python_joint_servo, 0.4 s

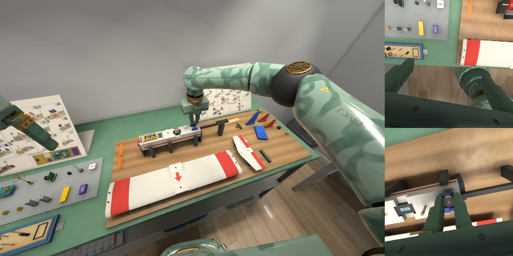R joints 103 10 -113 60 132 -88 62, 589 -81 145, 0 1 -100, 18 -98 -1, 16. L joints 138 74 -109 122 154 -126 93, 365 342 330, 0 0 -100, 0 -100 0, 110. Torso joints 327. Base. Head -8 46. Camera 150 -11 564, 69 -10 -72, -14 -99 0
right.servo_j([1.796, 0.170, -1.971, 1.050, 2.308, -1.532, 1.090])
right.gripper.move(0.016)
left.servo_j([2.414, 1.291, -1.910, 2.135, 2.696, -2.197, 1.623])
left.gripper.move(0.110)
torso.move(0.327)
base.move(0.000, 0.000, 0.000)
head.move(-0.138, 0.805)

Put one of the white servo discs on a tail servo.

right.servo_j([1.786, 0.167, -1.971, 1.041, 2.301, -1.527, 1.084])
right.gripper.move(0.000)
left.servo_j([2.413, 1.291, -1.910, 2.135, 2.695, -2.196, 1.623])
